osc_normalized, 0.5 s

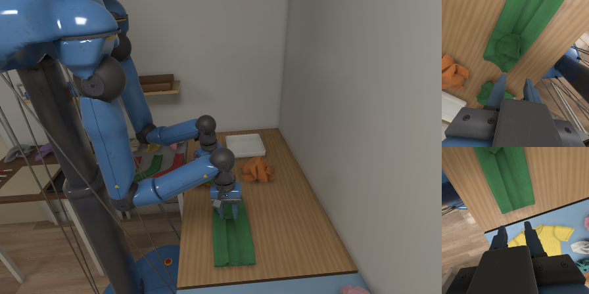R 362 -267 242, 5 -1 -100, 94 -34 5, 35. L 367 -24 244, 6 2 -100, -98 -19 -6, 36. Camera 204 -869 895, 20 83 -53, 96 -26 -5

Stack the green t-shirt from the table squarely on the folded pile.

[0.022, 0.338, -0.139, 0.023, 0.000, -0.414, 0.20, 0.282, 0.383, -0.118, 0.016, 0.021, -0.433, 0.24]
